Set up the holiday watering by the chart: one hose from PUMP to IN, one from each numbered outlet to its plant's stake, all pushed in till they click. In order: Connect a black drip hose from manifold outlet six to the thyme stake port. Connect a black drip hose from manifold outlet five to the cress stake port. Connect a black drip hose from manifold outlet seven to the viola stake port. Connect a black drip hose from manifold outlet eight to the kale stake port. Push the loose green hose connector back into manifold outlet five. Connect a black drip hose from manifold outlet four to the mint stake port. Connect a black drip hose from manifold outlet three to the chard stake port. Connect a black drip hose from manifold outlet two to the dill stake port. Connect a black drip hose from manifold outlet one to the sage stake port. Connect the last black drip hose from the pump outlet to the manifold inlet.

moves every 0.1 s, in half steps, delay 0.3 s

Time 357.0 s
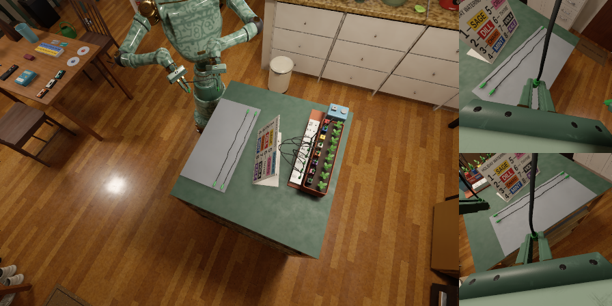C565 R416738459547570446424501435013e323714505 L461738460500570429400500500012e519705543

L500500500 B488530445
B490525454
B492519464
B494513475
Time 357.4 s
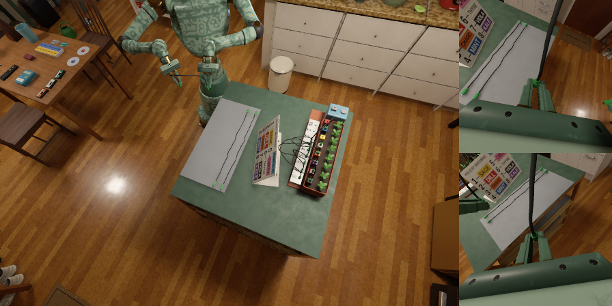C565 R402738472535570438413501451013e320714537 L446738464486570430402500519012e519705533

B497508486
B498504493
B497505490
B495509481
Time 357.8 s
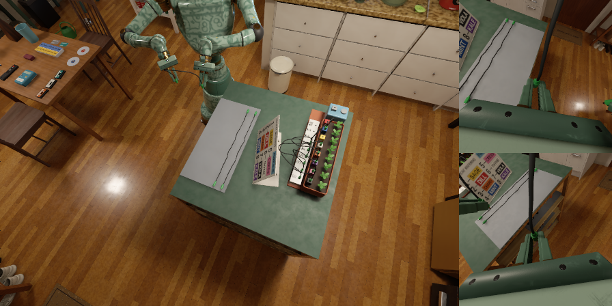C565 R396738479529570435409501460013e321714554 L439738467479570432404500529012e518705528

B492515469
B488521458
B486527448
B484531439
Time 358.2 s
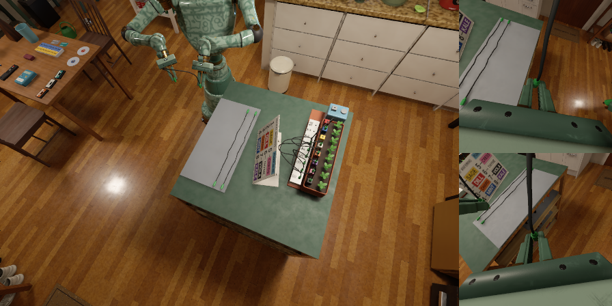C565 R393739482526570434407501464013e322714560 L435738468477570433406500533012e518705527

B483535431
B481538426
B480540422
B480541419
